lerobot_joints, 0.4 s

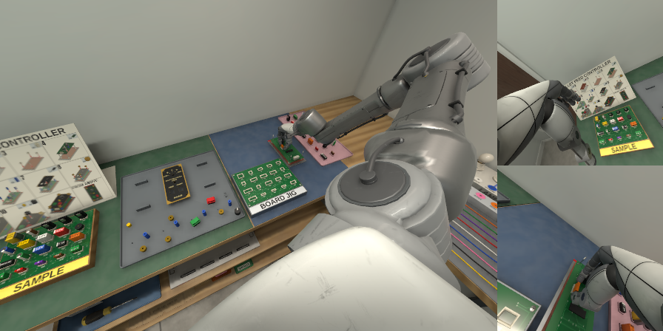R joints 56 97 -110 101 -6 -16 121, 519 -595 43, 3 -1 -100, 97 -25 3, 10, tips 15 32 134, 17 69 135, 7 47 69, -11 45 62. L joints 52 73 -16 126 73 -100 54, 579 344 417, 0 0 -100, -100 0 0, 104, tips 9 10 133, 25 -112 135, 6 -113 135, -11 -113 131. Torso joints 820. Base. Head -39 48. Camera 115 -51 637, 51 -42 -75, -63 -77 0
{"right_j1.pos": 55.8, "right_j2.pos": 96.6, "right_j3.pos": -109.7, "right_j4.pos": 100.7, "right_j5.pos": -6.0, "right_j6.pos": -16.2, "right_j7.pos": 121.1, "right_grip.pos": 10, "right_thumb_x.pos": 15.5, "right_thumb_y.pos": 31.7, "right_thumb_z.pos": 133.8, "right_index_x.pos": 16.8, "right_index_y.pos": 69.0, "right_index_z.pos": 135.2, "right_middle_x.pos": 7.1, "right_middle_y.pos": 47.2, "right_middle_z.pos": 69.5, "right_ring_x.pos": -10.6, "right_ring_y.pos": 45.0, "right_ring_z.pos": 61.8, "left_j1.pos": 52.2, "left_j2.pos": 73.4, "left_j3.pos": -16.2, "left_j4.pos": 126.2, "left_j5.pos": 73.4, "left_j6.pos": -99.7, "left_j7.pos": 53.9, "left_grip.pos": 100, "left_thumb_x.pos": 8.8, "left_thumb_y.pos": 9.9, "left_thumb_z.pos": 133.1, "left_index_x.pos": 24.9, "left_index_y.pos": -112.5, "left_index_z.pos": 134.8, "left_middle_x.pos": 6.5, "left_middle_y.pos": -112.6, "left_middle_z.pos": 135.3, "left_ring_x.pos": -11.4, "left_ring_y.pos": -113.3, "left_ring_z.pos": 131.3, "t1.pos": 820.2, "forward.pos": 0.0, "left.pos": 0.0, "turn_left.pos": 0.0, "pan.pos": -39.3, "tilt.pos": 48.3}

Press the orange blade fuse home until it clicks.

{"right_j1.pos": 54.6, "right_j2.pos": 98.3, "right_j3.pos": -107.7, "right_j4.pos": 102.0, "right_j5.pos": -8.2, "right_j6.pos": -16.6, "right_j7.pos": 122.4, "right_grip.pos": 11, "right_thumb_x.pos": 15.8, "right_thumb_y.pos": 31.4, "right_thumb_z.pos": 133.9, "right_index_x.pos": 16.8, "right_index_y.pos": 70.2, "right_index_z.pos": 135.2, "right_middle_x.pos": 7.1, "right_middle_y.pos": 46.7, "right_middle_z.pos": 76.1, "right_ring_x.pos": -10.6, "right_ring_y.pos": 43.3, "right_ring_z.pos": 70.2, "left_j1.pos": 52.2, "left_j2.pos": 73.4, "left_j3.pos": -16.2, "left_j4.pos": 126.3, "left_j5.pos": 73.4, "left_j6.pos": -99.7, "left_j7.pos": 53.9, "left_grip.pos": 100, "left_thumb_x.pos": 8.8, "left_thumb_y.pos": 9.9, "left_thumb_z.pos": 133.1, "left_index_x.pos": 24.9, "left_index_y.pos": -112.5, "left_index_z.pos": 134.8, "left_middle_x.pos": 6.5, "left_middle_y.pos": -112.6, "left_middle_z.pos": 135.3, "left_ring_x.pos": -11.4, "left_ring_y.pos": -113.3, "left_ring_z.pos": 131.3, "t1.pos": 820.2, "forward.pos": 0.0, "left.pos": 0.0, "turn_left.pos": 0.0, "pan.pos": -39.2, "tilt.pos": 48.3}
